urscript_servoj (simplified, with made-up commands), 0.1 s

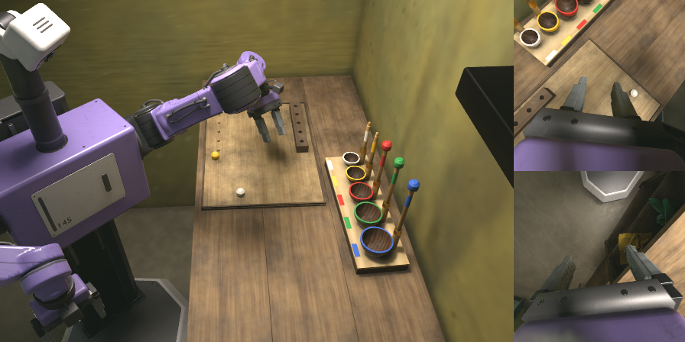R joints 158 40 38 133 -30 -76 81, 355 -161 182, 0 0 -100, 0 100 0, 94. L joints 129 15 -95 128 120 -114 69, 195 562 176, 57 -7 -82, -12 -99 0, 46. Torso joints 694. Base. Camera 930 -194 1058, -52 49 -70, 68 73 0
right: servoj([2.7550, 0.6962, 0.6620, 2.3148, -0.5158, -1.3266, 1.4202])
right: rq_move(0)
left: servoj([2.2429, 0.2539, -1.6507, 2.2264, 2.0920, -1.9948, 1.2122])
left: rq_move(131)
set_torso([0.694])
set_base([0.000, 0.000, 0.0000])

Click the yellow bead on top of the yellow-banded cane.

right: servoj([2.7544, 0.6956, 0.6622, 2.3154, -0.5172, -1.3250, 1.4209])
left: servoj([2.2071, 0.4214, -1.7114, 2.3446, 2.1048, -2.0461, 0.9892])
